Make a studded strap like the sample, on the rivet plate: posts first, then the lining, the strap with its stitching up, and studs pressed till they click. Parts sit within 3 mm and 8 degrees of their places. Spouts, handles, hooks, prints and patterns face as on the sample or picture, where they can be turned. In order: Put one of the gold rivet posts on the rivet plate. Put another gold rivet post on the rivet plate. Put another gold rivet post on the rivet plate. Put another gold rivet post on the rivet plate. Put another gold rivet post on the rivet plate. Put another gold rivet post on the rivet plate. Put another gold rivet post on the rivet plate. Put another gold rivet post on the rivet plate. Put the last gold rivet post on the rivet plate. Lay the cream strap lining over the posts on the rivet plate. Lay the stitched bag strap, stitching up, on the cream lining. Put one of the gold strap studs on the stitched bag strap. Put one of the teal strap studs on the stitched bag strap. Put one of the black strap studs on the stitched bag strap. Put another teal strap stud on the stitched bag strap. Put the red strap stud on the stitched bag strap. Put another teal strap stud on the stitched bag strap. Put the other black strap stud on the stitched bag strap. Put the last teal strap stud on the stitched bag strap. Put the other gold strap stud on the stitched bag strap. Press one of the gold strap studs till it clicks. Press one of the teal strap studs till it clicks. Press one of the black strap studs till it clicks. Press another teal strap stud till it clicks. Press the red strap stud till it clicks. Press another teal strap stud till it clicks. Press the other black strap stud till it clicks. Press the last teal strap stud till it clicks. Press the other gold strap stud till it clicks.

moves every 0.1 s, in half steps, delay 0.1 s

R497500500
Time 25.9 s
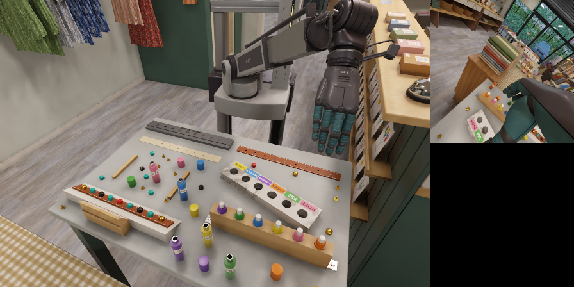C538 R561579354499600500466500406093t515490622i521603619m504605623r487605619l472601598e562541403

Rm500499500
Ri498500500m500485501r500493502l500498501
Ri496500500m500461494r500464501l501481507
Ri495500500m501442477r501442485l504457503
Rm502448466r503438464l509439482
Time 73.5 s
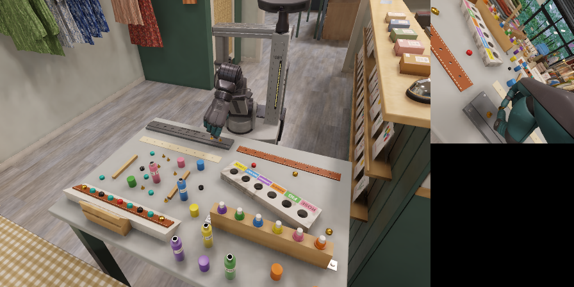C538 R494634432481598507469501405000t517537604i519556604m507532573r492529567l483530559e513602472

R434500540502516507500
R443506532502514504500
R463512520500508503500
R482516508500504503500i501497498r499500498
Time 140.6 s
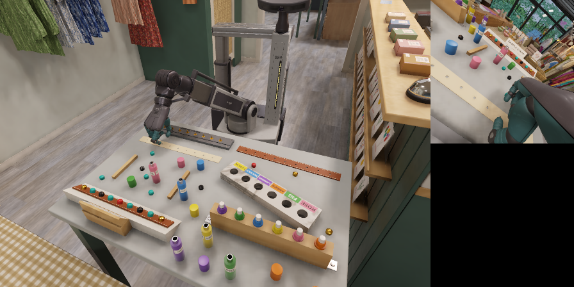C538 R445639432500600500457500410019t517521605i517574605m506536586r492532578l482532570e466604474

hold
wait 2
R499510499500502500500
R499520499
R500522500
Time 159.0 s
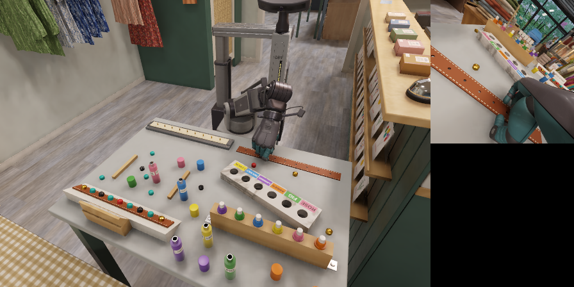C538 R540645409500600500453500412008t517527604i518567604m507534581r491530574l483531565e546609456

Rt500508497i501493498m500499496r500499496l501500497
R499496499499500499500i501492497m500499496r500499496l501500497
R500488497498500496500m500499496r500499496l501500497
R499484499492500485500t501508497m500499496r500499496l501500497
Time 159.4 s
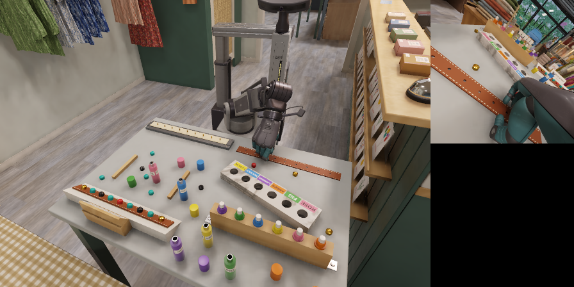C538 R540644409500600500453500412008t517527604i518567605m507533576r491529570l483531561e546609456

R497482500487500472500r500500496
R496482502484500467500t501507497m500500497l500500498
R496482499483502465500r500500497
R496484499483502465500t500507497i501493497m500501498r500500497
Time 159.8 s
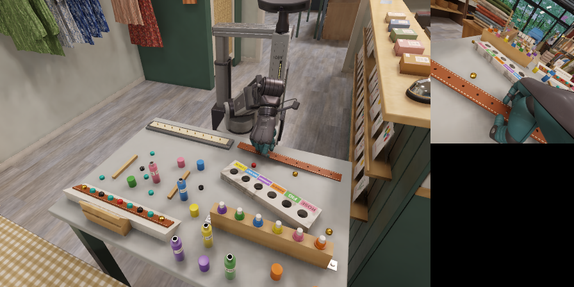C538 R541641409517598491453500412007t518527605i518567605m507532572r492528566l483531558e540608460

R497484500481500467500
R497486500483500468500
R497488500486500471500
R496490499489500479500
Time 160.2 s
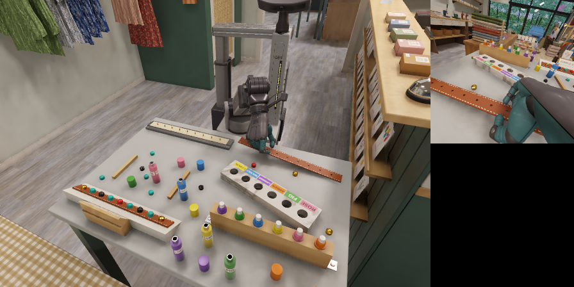C538 R542637409540589479453500412007t518527604i518567605m507532570r492528565l483531557e531610465

R496494499492500485500
R497496500
hold
R499500499
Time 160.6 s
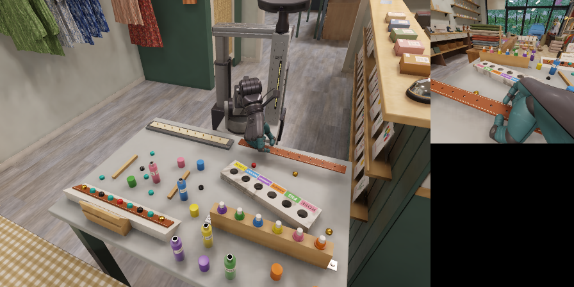C538 R542635409550582473453500412007t518527604i518567605m507533570r492528565l483531557e527612468

hold
hold
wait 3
R497492500
R494482500
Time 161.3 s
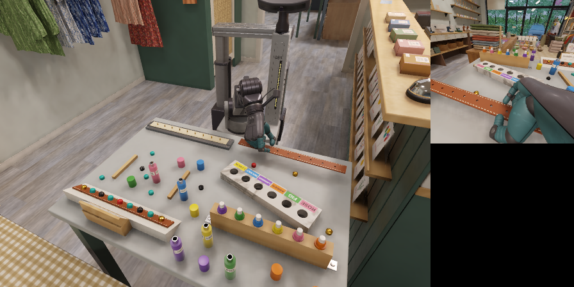C538 R542635409550582474453500412007t518527604i518567605m507533570r492528565l483531557e528612468

R482482505
R468488511
R456492519
R447496522500498500500
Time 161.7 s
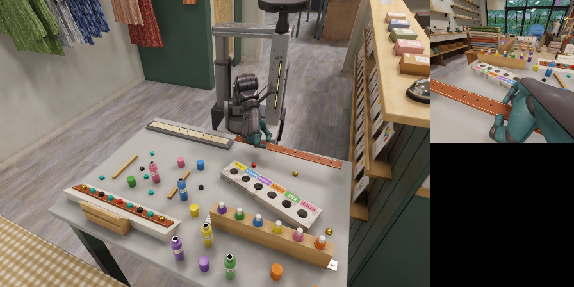C538 R537632411550582473453500412007t518527604i518567605m507533570r492528565l483531557e525609469

R439498526
R431500529500498500500
R425500532
R421498533
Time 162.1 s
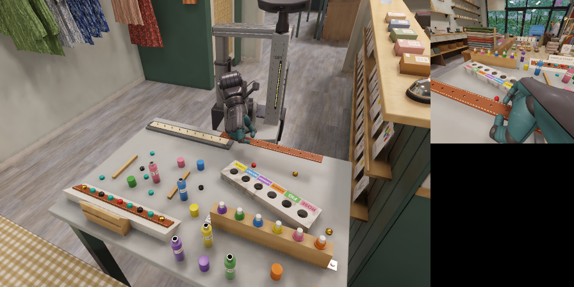C538 R524631417550582474454500411007t518527604i518567605m507533570r492528565l483531557e514609474

R421498533501498501500
R421500533
R421500533
R420500535500498500500
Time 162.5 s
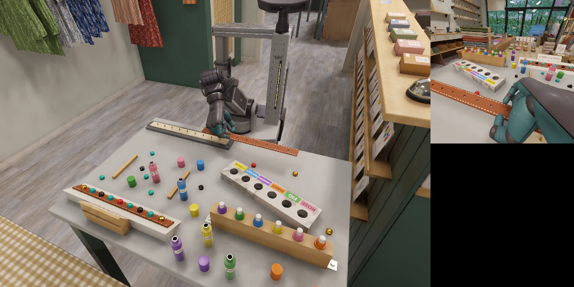C538 R507631425550583475455500411007t518527604i518567605m507533570r492528565l483531557e501609480

R421500533
R421500533501498501500
R422500532
R421500533
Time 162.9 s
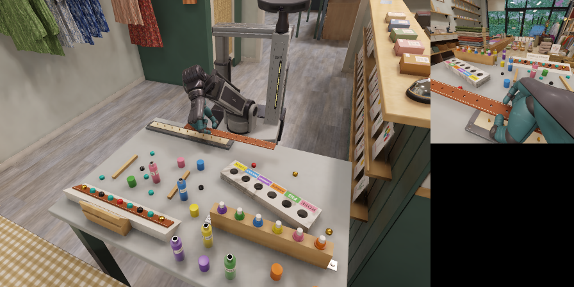C538 R490631433551583475457500410007t518527604i518567605m507533570r492528565l483531557e487609486

R422500535501498501500
R421500533
R422500532t499506497i502492496m500500499r500501498
R425500532501498501500
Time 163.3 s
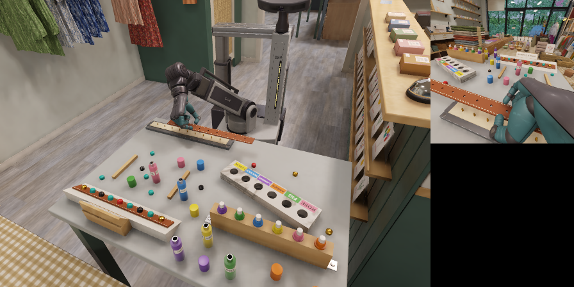C538 R473631441550583476458500409007t518527604i518567605m507533570r492528565l483531557e472608492

R429500530
R438500527
R447502522
R454504518500498500500
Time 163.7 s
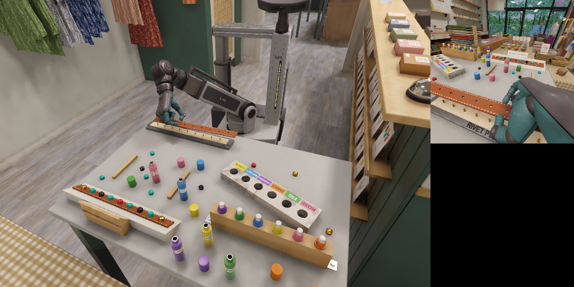C538 R458631448550583477458500409007t518527604i518567605m507533570r492529564l483531556e459607497

R465510512
R478514510
R489514503
R496512499
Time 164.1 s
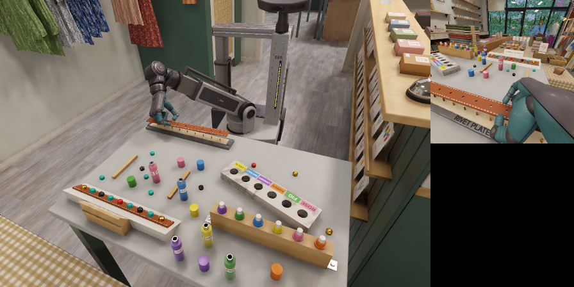C538 R452633451551583477459500409007t517527604i518567605m507533570r492529564l483531556e452608500

R500508497
hold
hold
R499500499
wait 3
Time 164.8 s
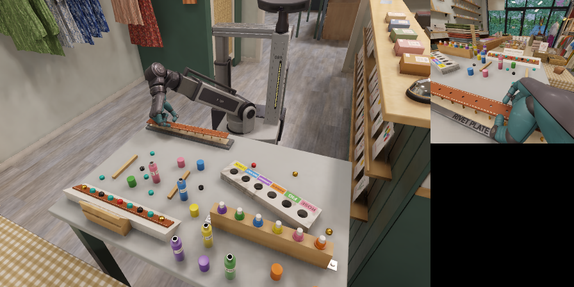C538 R452634451551583477459500409007t517527604i518567605m507533570r492529564l483531556e452610500

hold
R500504503501502501500
R502510507501504501500
R503512508500504500500
R503514508500504500500
R503512508501504501500
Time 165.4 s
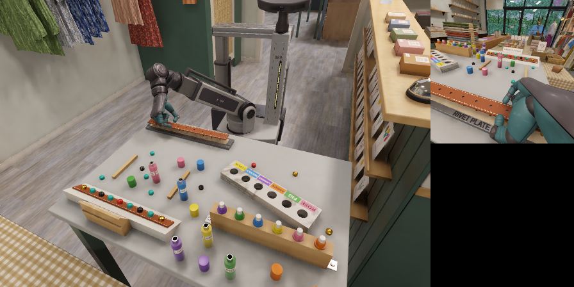C538 R452636452550584477457500410007t517527604i518567605m507533570r492529564l483531556e454611501

R500508506
R499504501500502500500
hold
hold
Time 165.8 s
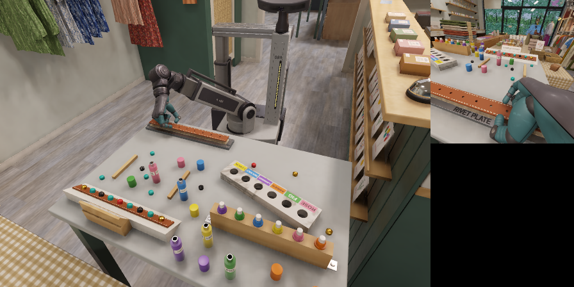C538 R453638454549584476455500411007t517527604i518567605m507533570r492529564l483531556e455613503

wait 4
R500502500
R500504500
R500506497
R500506497
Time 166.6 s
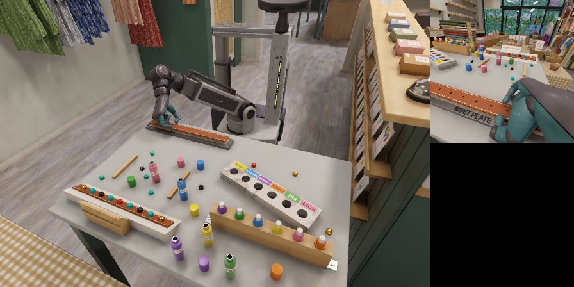C538 R453638454549584475455500411007t517527604i518567605m507533570r492529564l483531556e456613503

R499506499
R499504499
R499504499
hold
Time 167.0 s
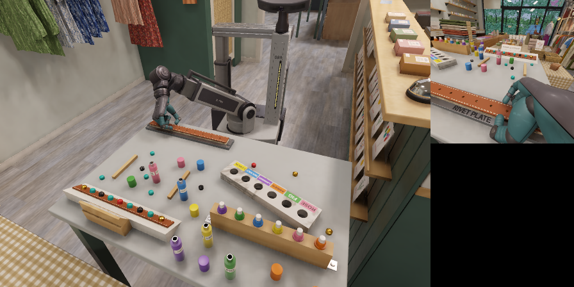C538 R453639454549584475455500411007t517527604i518567605m507533570r492529564l483531556e456614503

hold
hold
Rt501506498
hold
hold
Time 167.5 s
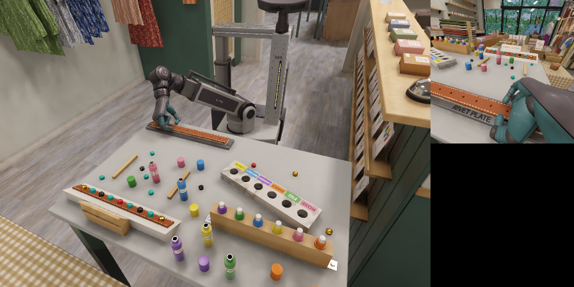C538 R453639454549584476455500411007t518527604i518567605m507533570r492529564l483531556e456614503

hold
R501502499502500504500
R501502499505500510500
R503502497511500518500
